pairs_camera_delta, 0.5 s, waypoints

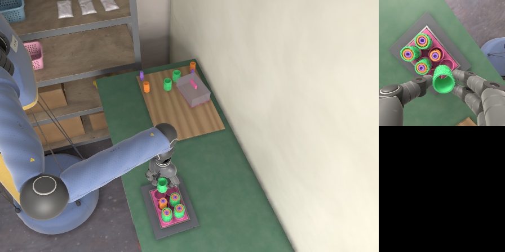R -111 238 1472, -6 58 81, -90 -38 20, 33, tips 0 -27 176, 15 28 178, -15 29 178. Camera 2363, 5 -59 -81

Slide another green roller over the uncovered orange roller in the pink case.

position x=+3 y=+46 z=-13 rotation rx=-0.5 ry=+0.1 rz=-0.1 grip=-14 thumb thumb_x=+0 thumb_y=+21 thumb_z=-8 index index_x=+0 index_y=-17 index_z=-5 middle middle_x=+0 middle_y=-17 middle_z=-5
